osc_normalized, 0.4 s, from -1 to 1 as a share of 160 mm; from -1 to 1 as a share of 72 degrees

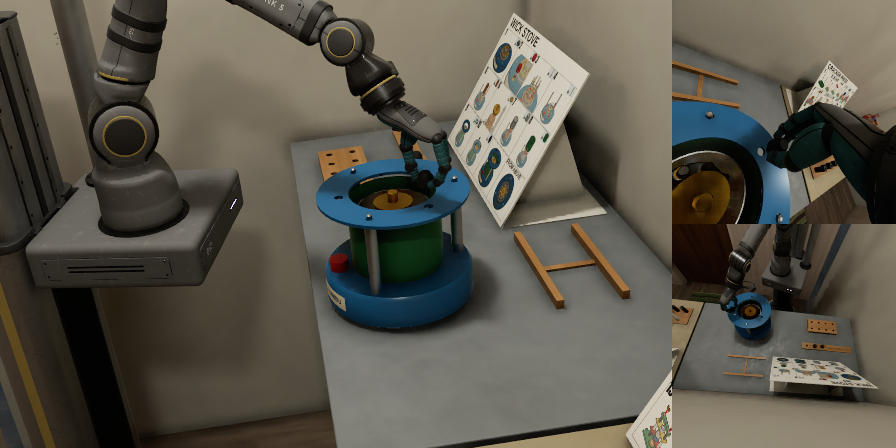R 532 -97 225, 0 0 -100, 87 -50 0, 17, tips 13 24 104, 20 53 105, 5 53 105. Base. Camera 609 -1187 734, -17 87 -46, 99 14 -10

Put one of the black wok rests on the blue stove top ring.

[0.005, 0.008, -0.074, 0.000, 0.000, 0.000, 0.93, 0.000, 0.000, 0.000, 0.000, 0.000, 0.000, 0.000, 0.000, 0.000, 0.000, 0.000, 0.000]
